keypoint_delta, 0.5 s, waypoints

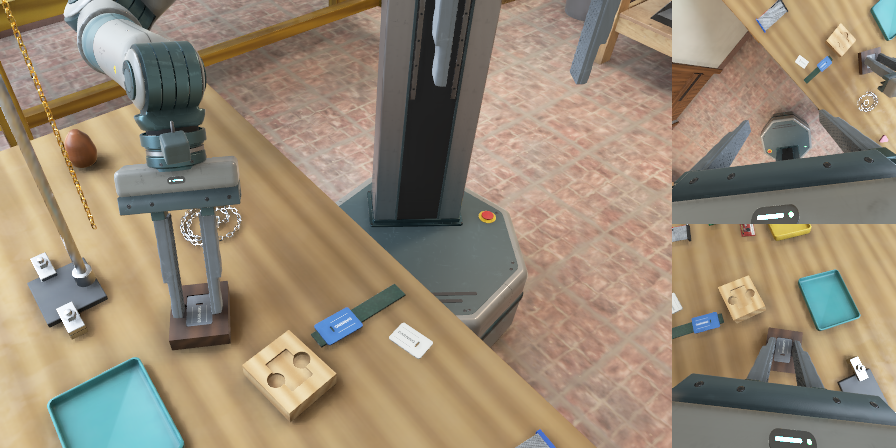R -162 580 442, 7 87 -49, -99 0 -14, 32. L 173 327 538, 0 100 0, -100 0 -2, 128. Camera 616, 0 71 70, 100 0 0

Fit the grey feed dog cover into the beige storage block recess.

R500504500500500499500500499 L501500500499499500499500500
